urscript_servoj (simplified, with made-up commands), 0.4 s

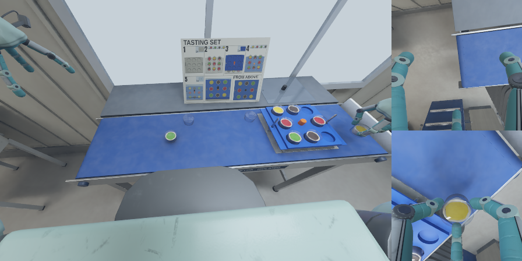R joints 101 86 -99 65 -127 112 -65, 353 -704 86, 0 0 -100, -99 -15 0, 48, tips 0 -32 146, 28 16 146, -28 16 146. L joints 125 53 -112 68 -120 130 -100, 519 456 272, 0 0 -100, 39 -92 0, 142, tips 0 82 147, 71 -41 147, -71 -41 147. Torso joints 364. Base. Camera 97 -7 508, 58 -5 -81, -8 -100 0
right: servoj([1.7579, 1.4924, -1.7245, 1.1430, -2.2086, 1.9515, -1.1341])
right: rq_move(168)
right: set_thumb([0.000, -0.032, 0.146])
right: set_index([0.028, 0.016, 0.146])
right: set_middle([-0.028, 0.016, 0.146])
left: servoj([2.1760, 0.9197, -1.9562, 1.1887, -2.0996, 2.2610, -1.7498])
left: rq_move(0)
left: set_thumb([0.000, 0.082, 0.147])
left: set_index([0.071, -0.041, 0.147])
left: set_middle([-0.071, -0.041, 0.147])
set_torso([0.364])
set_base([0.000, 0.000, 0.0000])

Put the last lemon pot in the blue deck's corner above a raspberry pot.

right: servoj([1.7957, 1.5582, -1.6900, 1.4638, -2.2765, 2.0589, -1.2748])
right: rq_move(196)
right: set_thumb([0.000, -0.021, 0.142])
right: set_index([0.016, 0.009, 0.142])
right: set_middle([-0.016, 0.008, 0.142])
set_base([0.000, 0.000, 0.0001])
